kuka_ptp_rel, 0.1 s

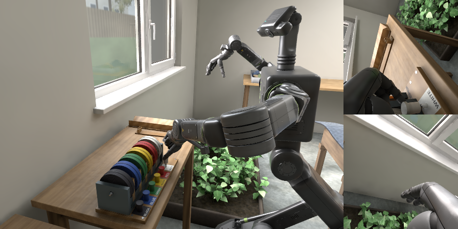R joints 117 98 -74 123 -100 99 -136, 329 -470 305, 0 0 -100, 91 -42 0, 96, tips 15 -12 123, 21 106 124, 4 106 125, -13 107 122, -28 104 102. L joints 106 69 -122 123 79 -21 -46, 437 200 71, 56 0 -83, 1 100 1, 10, tips 15 -28 125, 16 -61 126, 7 -45 63, -10 -42 56, -22 -42 51. Torso joints 256. Base. Camera 191 988 534, 26 -91 -33, -96 -28 1

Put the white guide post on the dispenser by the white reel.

L: PTP_REL {A1 -0.47, A2 0.13, A3 -0.08, A4 -0.11, A5 -0.20, A6 0.82, A7 -0.22}
L: GRIP(0.0)
